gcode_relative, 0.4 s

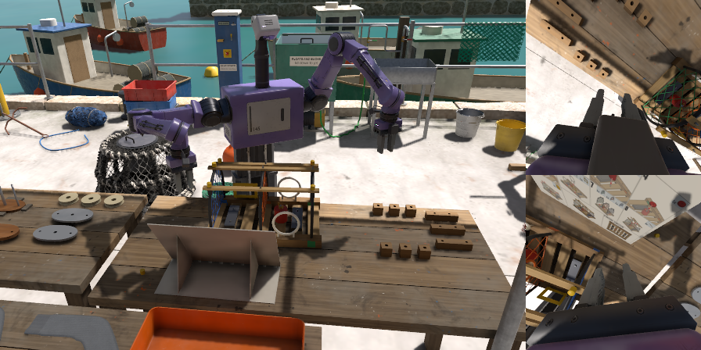R 423 -432 307, 1 1 -100, 22 -98 -1, 34. L 491 350 347, 0 0 -100, -1 -100 0, 34. Base. Camera 1763 -593 1033, -84 29 -46, 33 94 -2

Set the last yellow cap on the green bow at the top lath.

T1 G91 G1 X19.2 Y-95.6 Z-0.9 A0.3 B0.1 C-3.8 S33.9
